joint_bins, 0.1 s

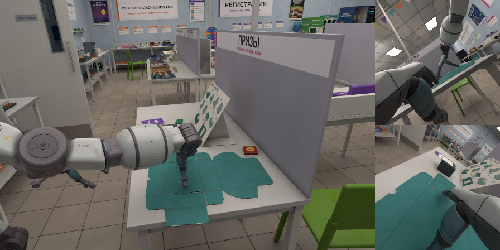R joints 83 4 -52 34 78 -69 -71, 896 29 799, 3 -5 -100, 8 100 -5, 119, tips 24 -38 140, 35 168 130, 6 181 134. L joints 11 33 -45 124 -63 -54 80, 518 87 796, 70 1 -71, -71 0 -70, 80, tips 22 -8 154, 30 -108 155, 6 -108 154. Torso joints 493. Base. Camera 792 -832 1400, 13 91 -39, 99 -16 -3

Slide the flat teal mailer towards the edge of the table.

128 126 129 124 128 129 125 255 128 128 128 128 128 128 128 128 128 128 128 128 128 128 128 128 171 128 128 128 128 128 128 128 128 128 128 128 128 128
